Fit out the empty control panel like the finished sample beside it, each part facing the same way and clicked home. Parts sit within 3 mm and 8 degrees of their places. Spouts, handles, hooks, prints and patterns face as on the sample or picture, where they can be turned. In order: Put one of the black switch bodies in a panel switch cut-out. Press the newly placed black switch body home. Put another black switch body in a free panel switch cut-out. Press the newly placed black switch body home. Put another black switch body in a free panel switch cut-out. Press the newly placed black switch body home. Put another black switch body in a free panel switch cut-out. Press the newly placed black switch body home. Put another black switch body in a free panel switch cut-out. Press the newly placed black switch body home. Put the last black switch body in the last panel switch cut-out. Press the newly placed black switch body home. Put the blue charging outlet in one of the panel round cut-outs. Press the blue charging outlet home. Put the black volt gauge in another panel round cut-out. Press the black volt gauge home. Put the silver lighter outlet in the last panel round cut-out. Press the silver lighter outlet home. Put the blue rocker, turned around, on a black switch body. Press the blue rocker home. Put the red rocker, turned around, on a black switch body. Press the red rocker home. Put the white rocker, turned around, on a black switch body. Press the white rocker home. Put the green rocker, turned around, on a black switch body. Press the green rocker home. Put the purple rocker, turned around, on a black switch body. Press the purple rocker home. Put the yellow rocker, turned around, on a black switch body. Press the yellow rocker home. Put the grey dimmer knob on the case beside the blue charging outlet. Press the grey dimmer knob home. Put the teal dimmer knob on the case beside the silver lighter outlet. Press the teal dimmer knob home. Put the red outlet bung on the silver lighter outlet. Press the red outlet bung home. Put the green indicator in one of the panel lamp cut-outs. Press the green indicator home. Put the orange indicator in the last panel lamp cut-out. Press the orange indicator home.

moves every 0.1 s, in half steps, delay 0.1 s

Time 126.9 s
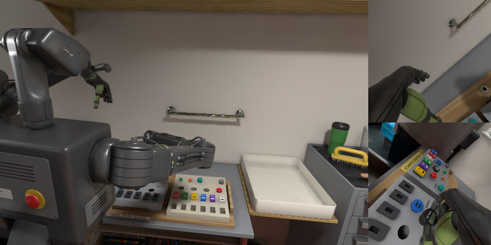C519 R440649479500600501400500506018t517523607i517569608m506545563r490542556l478542551e517592426 L407567505500600500478500402096t515512623i521394624m504394625r487393622l472396602e335553462

R522518480498486500500
R507510491498494500500
hold
hold
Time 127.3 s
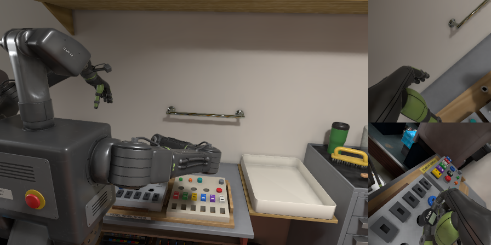C519 R447652474499600500400499493018t517523607i517569608m506545563r490542556l478542551e520594423 L407567505500600500478500402096t515512623i521394624m504394625r487393622l472396602e335553462

hold
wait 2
R498498500
hold
hold
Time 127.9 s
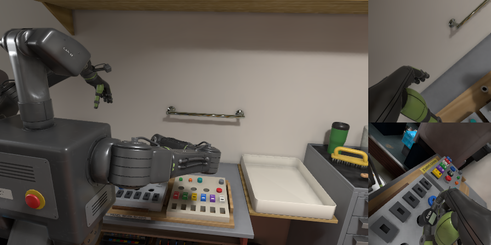C519 R446652474500600500400500493018t517523607i517569608m506545563r490542556l478542551e520594423 L407567505500600500478500402096t515512623i521394624m504394625r487393622l472396602e335553462

hold
R500504498500500498500
R500510498
R500512496498500498500
R502510498
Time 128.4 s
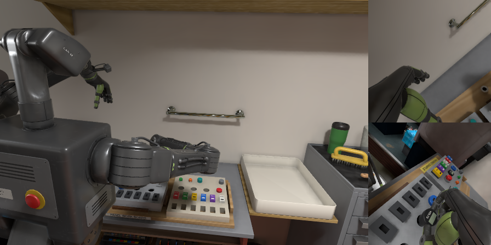C519 R446653475500600500400500493018t517523607i517569608m506545563r490542556l478542551e519594424 L407567505500600500478500402096t515512623i521394624m504394625r487393622l472396602e335553462

R502508498
R500508498
hold
hold
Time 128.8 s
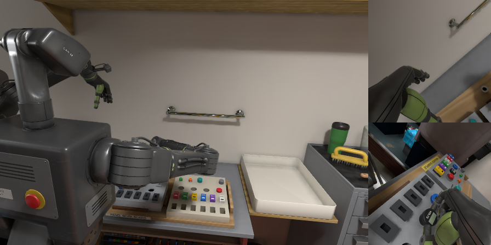C519 R446656475501600499400501493018t517523607i517569608m506545563r490542556l478542551e518595424 L407567505500600500478500402096t515512623i521394624m504394625r487393622l472396602e335553462

hold
R500506498
R500516498
R500518496
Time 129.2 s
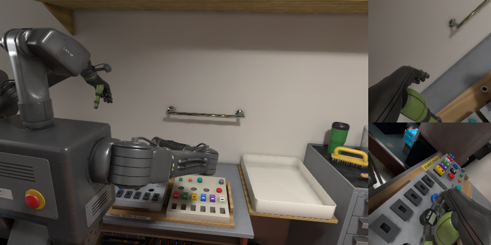C519 R446657475501600499400501493018t517523607i517569608m506545563r490542556l478542551e518596424 L407567505500600500478500402096t515512623i521394624m504394625r487393622l472396602e335553462

R500514496
R500506498
R500500498
hold
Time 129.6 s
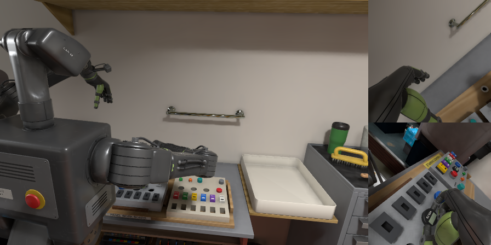C519 R446660474501600499400501493018t517523607i517568607m506545563r490542556l478542551e517598423 L407567505500600500478500402096t515512623i521394624m504394625r487393622l472396602e335553462

hold
Rt500503499i501496499
Rt499500500i500499500
Rt500498500i500502500
Rt499495501i499504500
Rt499495500i500504500
